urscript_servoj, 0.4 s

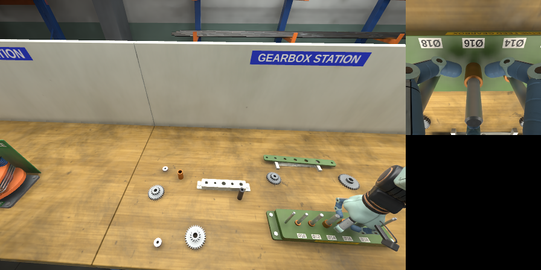R joints 40 17 121 10 36 -108, 292 -260 47, 0 1 -100, 50 87 0, 35, tips 0 -26 132, 22 13 132, -22 13 132. Torso joints 250. Base. Camera 58 215 646, 75 4 -66, 6 -100 0
servoj([0.6996, 0.2972, 2.1116, 0.1780, 0.6242, -1.8889])
rq_move(193)
set_thumb([0.000, -0.026, 0.132])
set_index([0.022, 0.013, 0.132])
set_middle([-0.022, 0.013, 0.132])
set_torso([0.250])
set_base([0.000, 0.000, 0.0000])

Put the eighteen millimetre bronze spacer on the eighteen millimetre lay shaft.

servoj([0.7085, 0.2243, 2.0882, 0.1592, 0.7198, -1.8729])
rq_move(192)
set_middle([-0.021, 0.013, 0.132])
set_base([0.000, 0.000, 0.0001])
